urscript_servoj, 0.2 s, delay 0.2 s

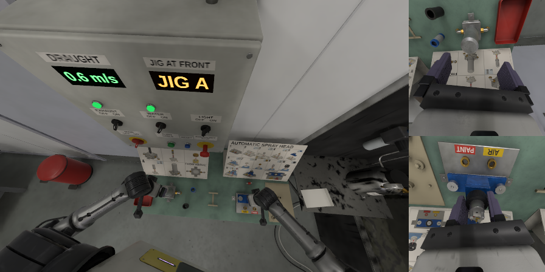R joints 14 43 -60 103 34 -74 25, 319 -236 99, 0 0 -100, -48 87 0, 40. L joints -25 40 -18 141 26 -99 41, 196 264 246, 0 0 -100, 0 100 0, 94. Torso joints 517. Base. Camera 219 20 939, 41 14 -90, 32 -95 0
servoj([0.2410, 0.7530, -1.0515, 1.7996, 0.5934, -1.2835, 0.4315]) # right
rq_move(147) # right
servoj([-0.4431, 0.7031, -0.3118, 2.4605, 0.4463, -1.7349, 0.7211]) # left
rq_move(0) # left
set_torso([0.517])
set_base([0.000, 0.000, 0.0000])

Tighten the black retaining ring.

servoj([0.0728, 0.6536, -0.7918, 1.7992, 0.5090, -1.3812, 1.1557]) # right
rq_move(177) # right
set_base([0.000, 0.000, -0.0001])
